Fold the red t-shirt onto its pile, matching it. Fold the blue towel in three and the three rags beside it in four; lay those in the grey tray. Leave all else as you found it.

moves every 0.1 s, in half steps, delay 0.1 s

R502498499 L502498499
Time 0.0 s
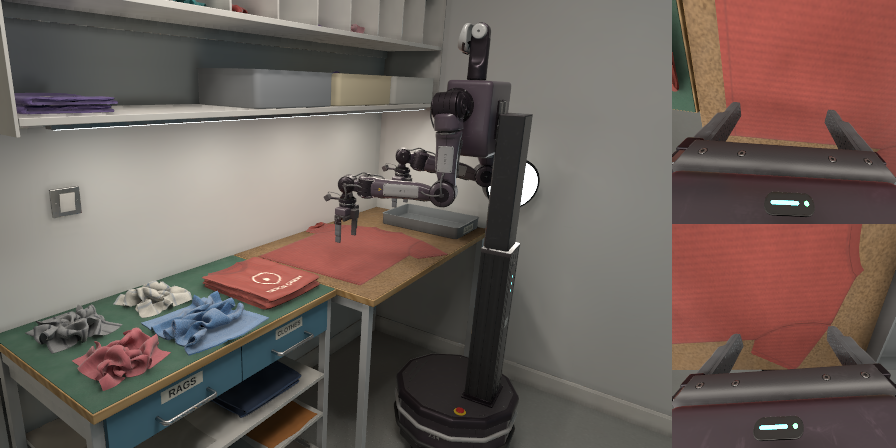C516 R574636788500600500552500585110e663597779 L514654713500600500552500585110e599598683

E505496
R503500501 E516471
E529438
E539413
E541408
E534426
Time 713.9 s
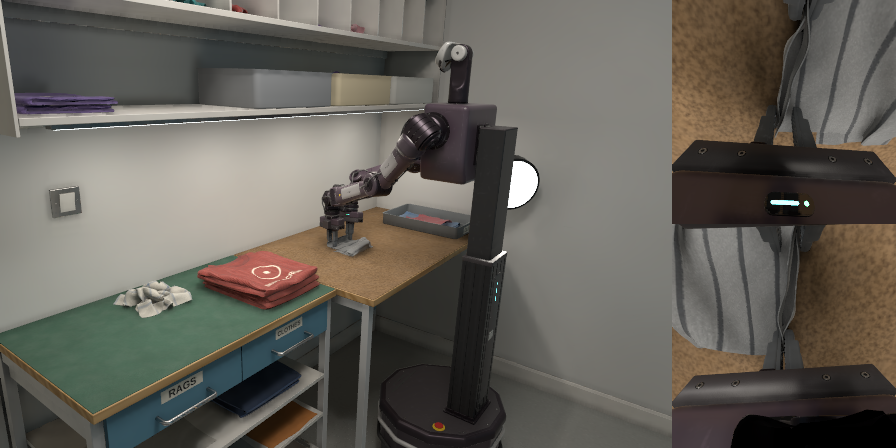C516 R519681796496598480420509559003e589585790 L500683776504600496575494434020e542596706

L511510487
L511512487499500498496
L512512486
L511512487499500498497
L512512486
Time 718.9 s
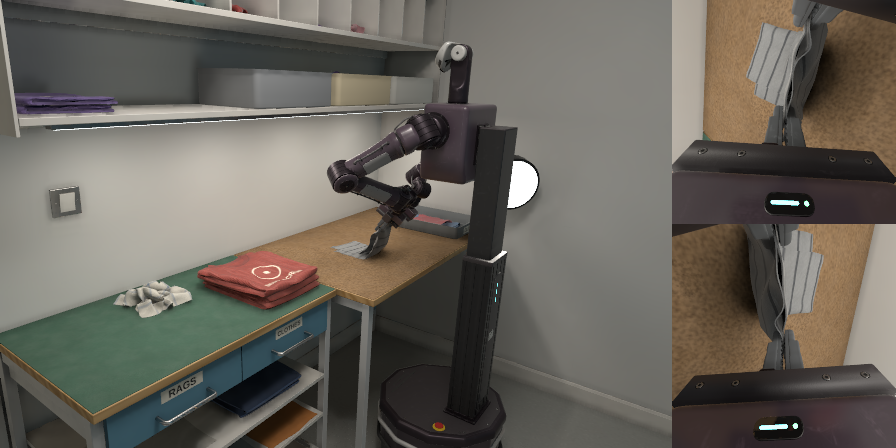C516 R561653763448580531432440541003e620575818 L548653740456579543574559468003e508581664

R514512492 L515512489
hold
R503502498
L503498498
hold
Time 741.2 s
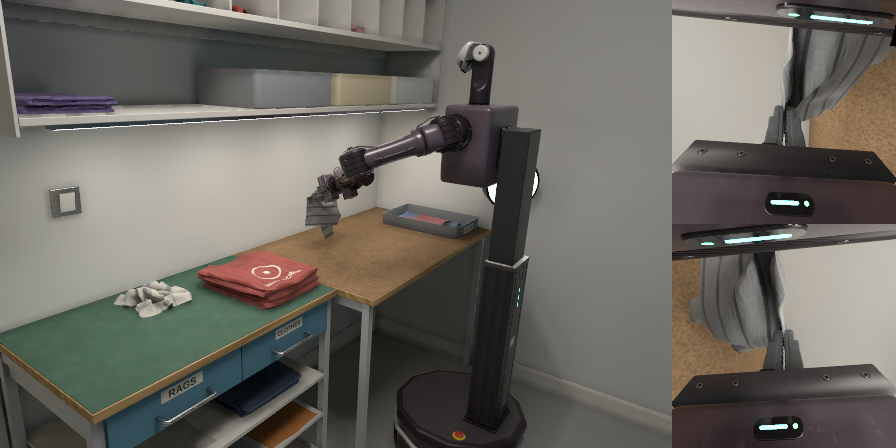C516 R498624781441549564466413535002e599564786 L479624762440551562535586463003e519567642

R491498511498474501500 L504496492498474501500
R491498511498472501500 L507498493498472501500
R491498511500472500500e508452519 L507498493500472500500
R487500509500474500500 L505498494500474500500
R484500505500474500500 L504502492500474500500
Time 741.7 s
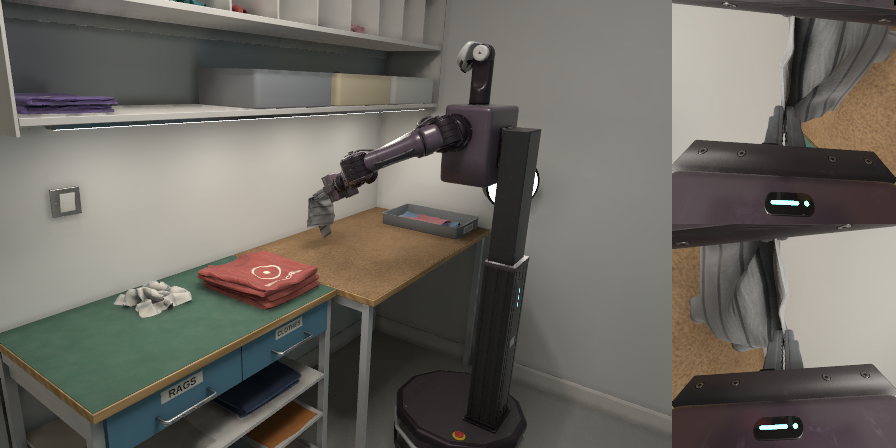C516 R495624784427550546457413526002e603551794 L480624760427551545543586473003e520572647

R481502501500472500500 L504504492501472502500
R480502500500472500500 L504502492501472502500
R482504498500474500500 L507502493498474501500
R483502500500474500500 L507502493498474501500
R483502500501472502500e506512505 L506502491500472500500
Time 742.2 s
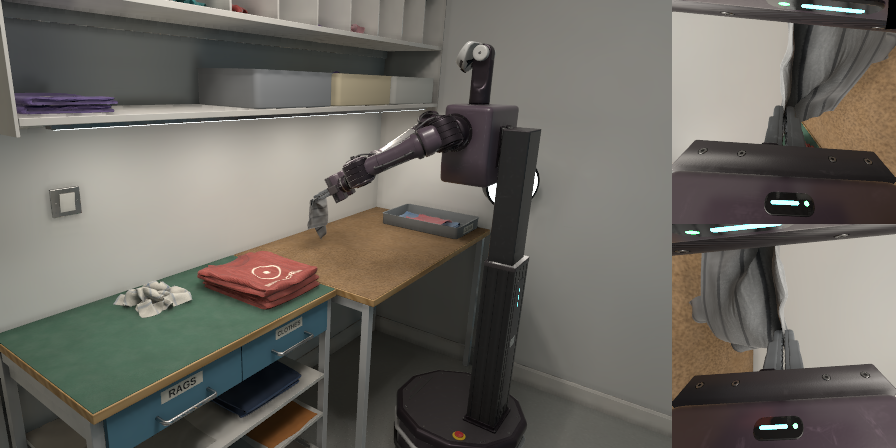C516 R489625785418551526452414515002e604545796 L481625758417550525548587484003e522577655

R483502500501472502500e506520505 L507502493500472500500
R483502500500474500500e504522502 L507504493500474500500
R484502499500476500500e503526500 L507504493501474502500
R499520498498482501500e502530499 L513518493500482500500
R512536499500490500500e499528496 L521534495500490500500
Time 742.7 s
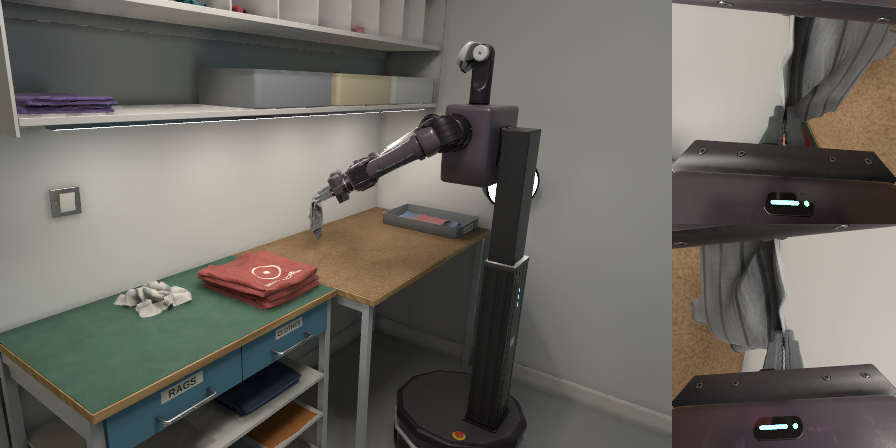C516 R483627785414550506450414502002e606549797 L482627757414550504550587497003e526581664

R520546500500496500500e502536496 L525546497
R526552498e509548499 L526552496
R534552500500500497500e514542502 L532554497500500497500
R537550500501500494500e510528500 L536552499500500493500
R539550499500500493500e506520498 L538550497499500491500
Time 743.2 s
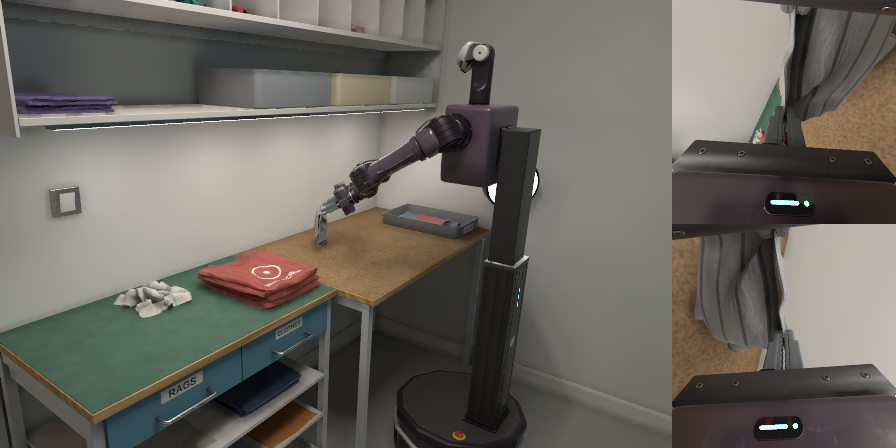C516 R490641785414552502448414501002e609558798 L489641756414551502551586498003e529584669

R540550498500500490500 L539550496500500490500
R543548498500500490500 L542548497500500490500
R546546499500502490500e519528506 L545544497500500490500
R549544499502502489500e523526508 L550542498500500490500
R552540500501500487500 L550542498499498488500
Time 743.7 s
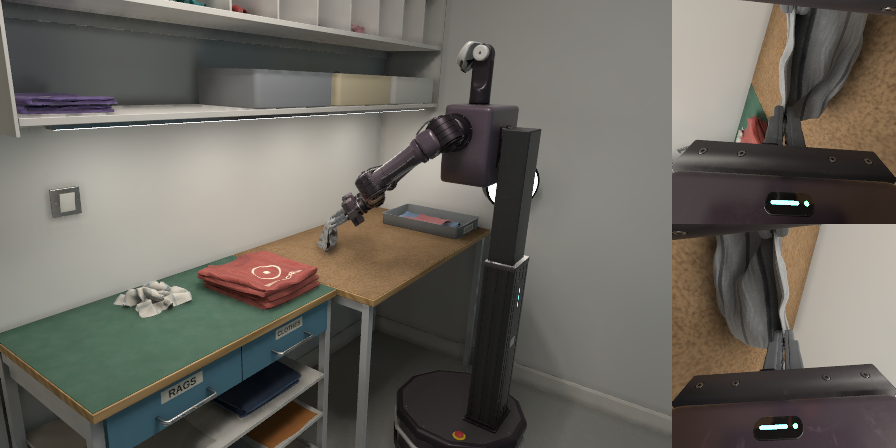C516 R501655784419559503441419502002e613563800 L500654756419559502559581498003e534590670

R552540500499500488500 L549542496501498487500
R550540498499500488500 L549540496501500487500
R550540498501500487500 L549540496499500488500
R550538498501500487500 L552538497499500488500
R553538499501500487500e519514506 L554538496501500487500
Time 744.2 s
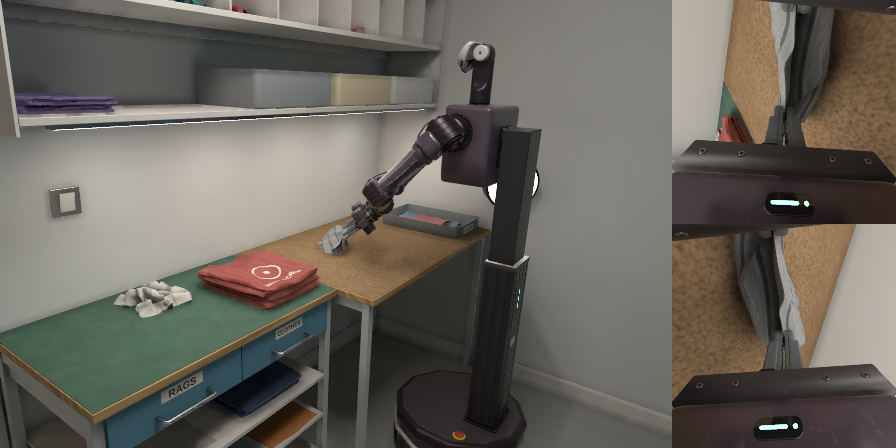C516 R515666784427568502432427502002e618566802 L514666755427568501568573498003e540597671

R554536500501500484500e519516506 L552538497501500484500
R556536496500500480500 L555536497500500480500
R558532498499500478500 L558532495499500478500
R558528498500500476500 L558528495500500476500
R553520499501500474500 L555522497500500476500
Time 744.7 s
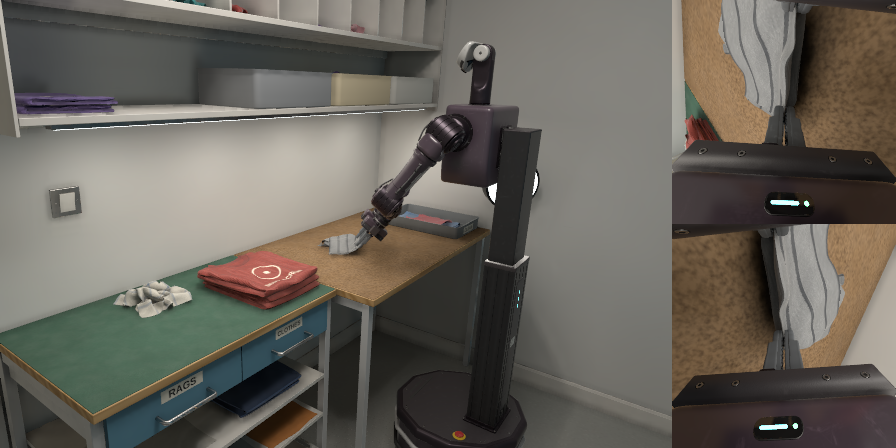C516 R530676784440580502420440502002e623568804 L529676755439580501580561498003e548603669

R548514498501500477500 L546514496501498477500
R540510498500500480500 L539510496500500480500
R529506499501500484500 L528506497499500486500
R519502499500500490500 L519504499499500491500
L510502497
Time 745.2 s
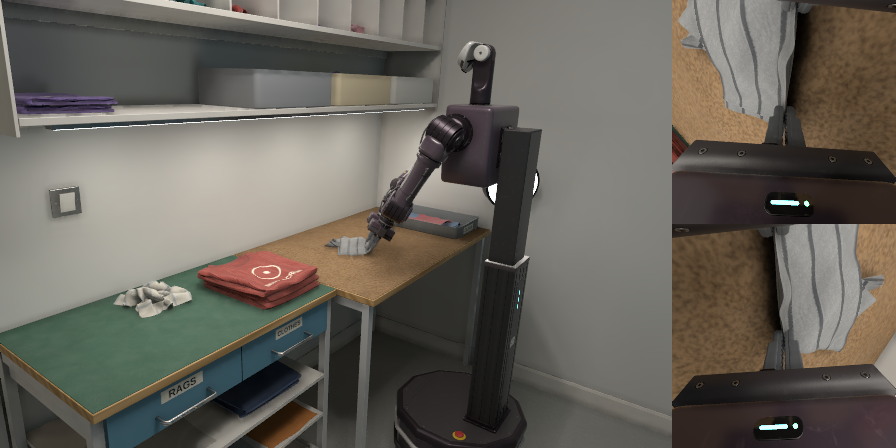C516 R541680784455589502411455502002e623566805 L540680755455589501589545498003e557609667

R503500498500500497500
hold
hold
R502496499500500500510 L502496496500500497510
R505494496500500500520 L505494496500500497519
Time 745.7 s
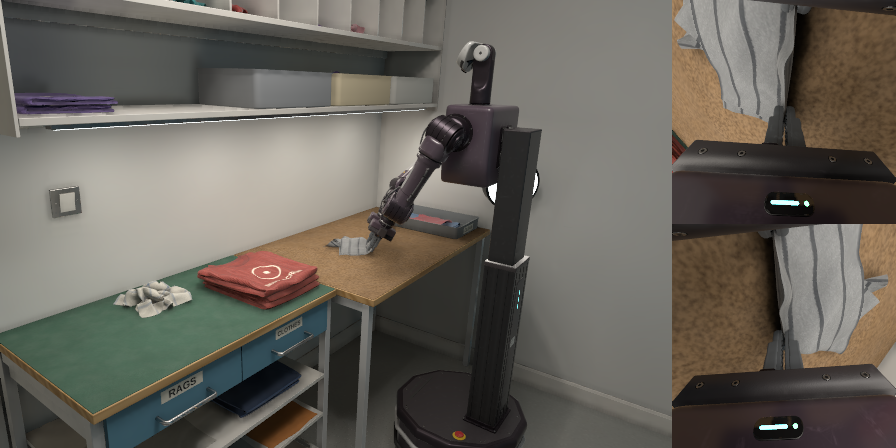C516 R542680783457590502410457502002e623566805 L541680755456590500590544498003e558610667

R508492497 L508492497500500500500
R510490497500500500528 L510490497500500500527
R512486496502500499500 L512484499
R515480497500500497508 L513480498499500496512
R513474498500500493500e496478505 L513474498500500493500
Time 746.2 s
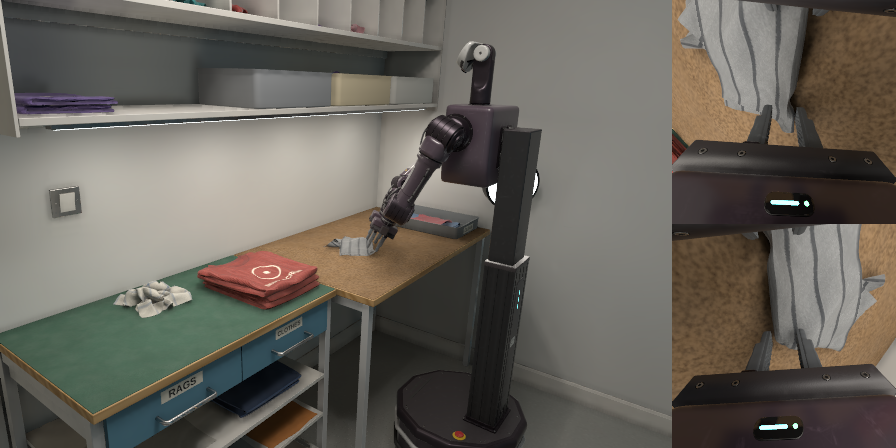C516 R544677783457590502410457502036e625564807 L543677755457590500590543498036e558610666

R512468496500500490504e492474503 L513468498500500493504
R505460496500500490500e492472503 L507460500500500490500
R502456499499502488500 L500456500501500487500
R499470498500500490500 L498472497
hold
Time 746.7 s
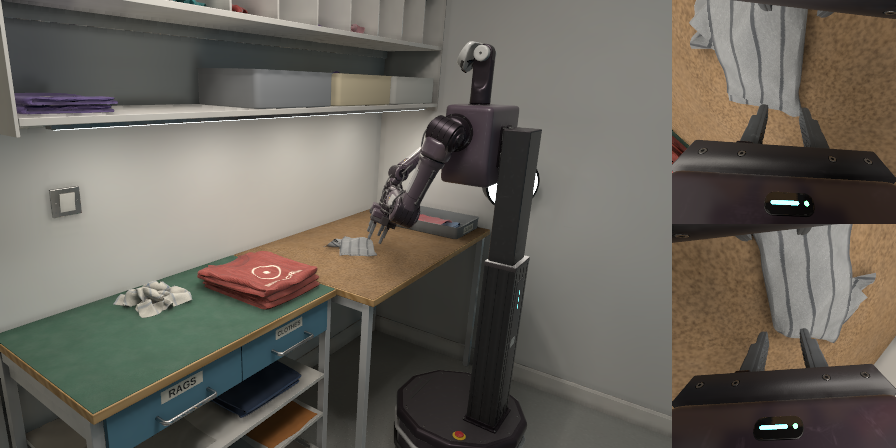C516 R546668783465594501406465503040e624557808 L545668755466594500594534498040e563612664

R500498497500500500500 L500498497
hold
L500498497
R501498494500506500500 L495498494500504500500
R499496488500512500500 L489496491499510498500
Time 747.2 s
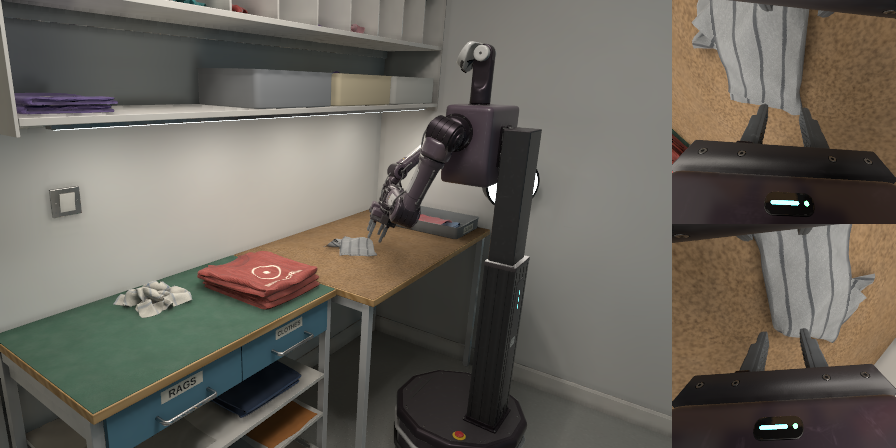C516 R546667783466594501406466503040e624556808 L545667755466594500594534497040e563612664

R498492484502516499500 L483494487500518497500
R500490480500522497500 L479490485502524499500
R501490477499526498500 L475490483500526500500
R500490476500530500500 L472490481499528498500
R501490474500530497500 L470488482500530497500
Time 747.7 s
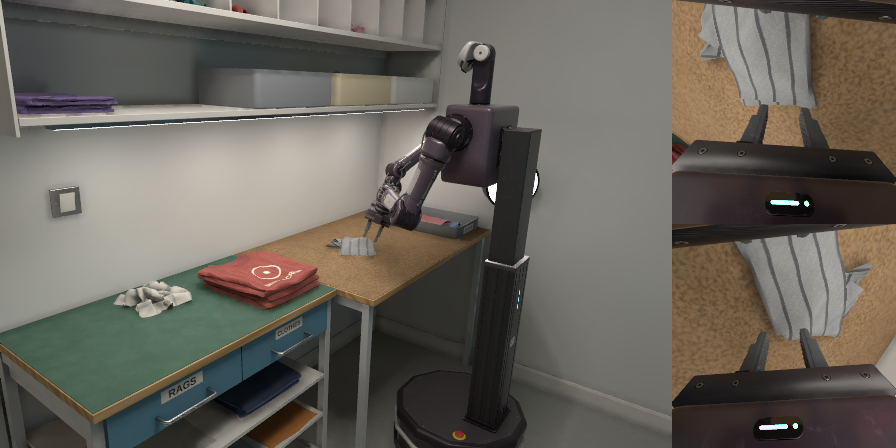C516 R545665779468594508408467522040e622558807 L539665751468594507592533478040e563613658

R501488474500530497503 L472488481500530497503
R501488477499530498500 L472488481499530498500
R502490476499530498500e474508482 L473490483499530498500
R501494477500530497500 L475494489498530497500
R499496478498530497500 L477498492496530495500
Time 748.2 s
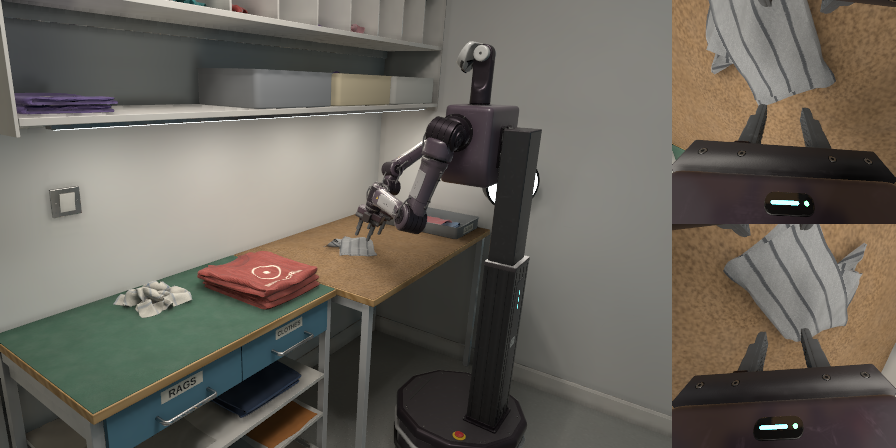C516 R545663772473595516418469548043e616561803 L531663747473595515582531452043e567615653

R499502478494530495500 L478502496495528496500
R501504477494528495500 L478502501495528496500
R502504479495528494500 L478502501494528495500
R500502480495530494503 L480504500495528494503
R501504477495530494500 L480504500495530494500
